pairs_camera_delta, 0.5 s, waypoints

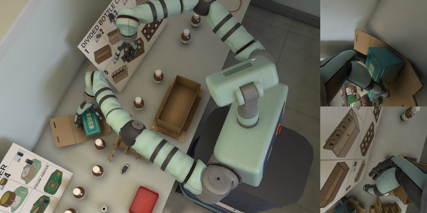R -155 -195 1298, -58 65 50, 66 1 75, 22, tips 13 22 104, 18 56 105, 3 57 105. L -287 63 1358, 28 75 60, 93 -36 1, 73, tips 11 2 105, 17 -84 106, 3 -83 105. Base. Camera 1326, 0 -35 -94

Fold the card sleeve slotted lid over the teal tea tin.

R: position x=+7 y=+44 z=+11 rotation rx=+0.0 ry=+0.2 rz=+0.5 grip=+1 thumb thumb_x=+0 thumb_y=+0 thumb_z=+0 index index_x=+0 index_y=-1 index_z=+0 middle middle_x=+0 middle_y=+0 middle_z=+0 | L: position x=+0 y=-10 z=-36 rotation rx=+16.7 ry=-6.9 rz=+2.3 grip=+8 thumb thumb_x=+1 thumb_y=+5 thumb_z=+0 index index_x=+1 index_y=-3 index_z=-1 middle middle_x=+0 middle_y=-3 middle_z=+0
